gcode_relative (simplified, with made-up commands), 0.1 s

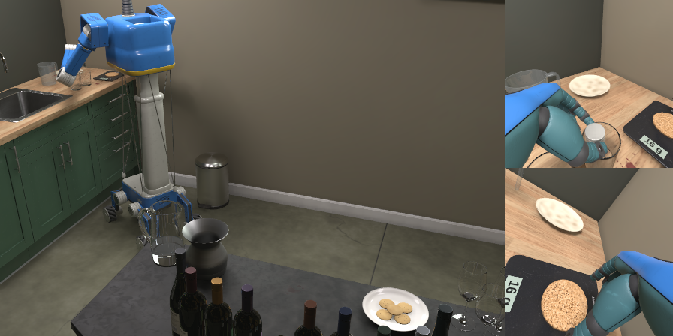R 652 -147 113, 1 10 -99, 100 7 2, 70, tips 16 -12 123, 15 102 125, 6 44 74. L 586 116 170, 14 -63 -77, -98 -21 0, 16, tips 15 -25 124, 15 -68 125, 6 -44 72. Base. Camera -2941 1530 1127, 69 -58 -44, -64 -77 0

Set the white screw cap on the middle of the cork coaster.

T1 G91 G1 X-16.8 Y-6.8 Z8.5 A3.2 B0.1 C-2.0 S70.3
T2 G91 G1 X8.0 Y-20.2 Z-2.1 A0.2 B-0.1 C-1.2 S13.4
